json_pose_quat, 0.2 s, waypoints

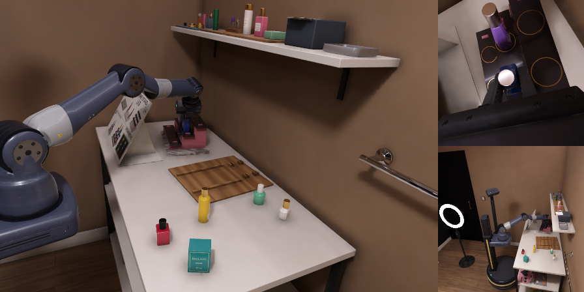R 746 335 146, 20 55 -81, 94 -33 0, 29. Base. Camera 48 -845 605, 56 73 -40, 81 -59 7
{"arm": {"position": [0.746, 0.335, 0.146], "rotation": [0.178, -0.777, -0.549, -0.253], "gripper": 0.029}, "base": [0.000, 0.000, 0.000]}

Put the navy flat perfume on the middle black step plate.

{"arm": {"rotation": [0.178, -0.776, -0.549, -0.253], "gripper": 0.043}}
